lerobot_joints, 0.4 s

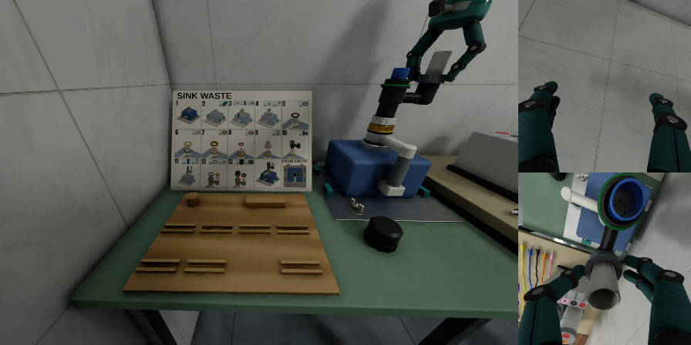R joints 67 101 -45 68 100 -97 -6, 422 -631 293, 1 -1 -100, 100 -10 1, 54, tips 0 -36 145, 12 35 147, -12 35 146. L joints 164 -17 43 59 98 103 -166, 357 34 901, 91 40 -10, 0 -23 -97, 126, tips 0 75 145, 12 -74 147, -12 -74 147. Torso joints 449. Base. Head -27 29. Camera 186 -41 284, 78 -40 -48, -46 -89 0
{"right_j1.pos": 66.6, "right_j2.pos": 100.7, "right_j3.pos": -45.2, "right_j4.pos": 67.9, "right_j5.pos": 99.9, "right_j6.pos": -96.8, "right_j7.pos": -5.6, "right_grip.pos": 43, "right_thumb_x.pos": 0.0, "right_thumb_y.pos": -36.4, "right_thumb_z.pos": 145.2, "right_index_x.pos": 11.5, "right_index_y.pos": 35.2, "right_index_z.pos": 146.9, "right_middle_x.pos": -11.5, "right_middle_y.pos": 35.1, "right_middle_z.pos": 146.1, "left_j1.pos": 163.7, "left_j2.pos": -17.4, "left_j3.pos": 43.0, "left_j4.pos": 59.1, "left_j5.pos": 98.1, "left_j6.pos": 103.5, "left_j7.pos": -166.3, "left_grip.pos": 100, "left_thumb_x.pos": 0.0, "left_thumb_y.pos": 75.1, "left_thumb_z.pos": 145.4, "left_index_x.pos": 11.5, "left_index_y.pos": -74.1, "left_index_z.pos": 146.5, "left_middle_x.pos": -11.5, "left_middle_y.pos": -74.1, "left_middle_z.pos": 146.5, "t1.pos": 448.8, "forward.pos": 0.0, "left.pos": 0.0, "turn_left.pos": 0.0, "pan.pos": -27.2, "tilt.pos": 28.5}

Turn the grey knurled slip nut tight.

{"right_j1.pos": 64.6, "right_j2.pos": 100.3, "right_j3.pos": -42.5, "right_j4.pos": 67.9, "right_j5.pos": 99.0, "right_j6.pos": -97.4, "right_j7.pos": -56.9, "right_grip.pos": 43, "right_thumb_x.pos": 0.0, "right_thumb_y.pos": -35.8, "right_thumb_z.pos": 145.2, "right_index_x.pos": 11.5, "right_index_y.pos": 34.9, "right_index_z.pos": 147.0, "right_middle_x.pos": -11.5, "right_middle_y.pos": 35.1, "right_middle_z.pos": 146.1, "left_j1.pos": 163.8, "left_j2.pos": -17.4, "left_j3.pos": 43.0, "left_j4.pos": 59.1, "left_j5.pos": 98.1, "left_j6.pos": 103.5, "left_j7.pos": -166.3, "left_grip.pos": 100, "left_thumb_x.pos": 0.0, "left_thumb_y.pos": 75.1, "left_thumb_z.pos": 145.4, "left_index_x.pos": 11.5, "left_index_y.pos": -74.1, "left_index_z.pos": 146.5, "left_middle_x.pos": -11.5, "left_middle_y.pos": -74.1, "left_middle_z.pos": 146.5, "t1.pos": 448.8, "forward.pos": -0.2, "left.pos": -0.1, "turn_left.pos": 0.0, "pan.pos": -27.1, "tilt.pos": 28.5}
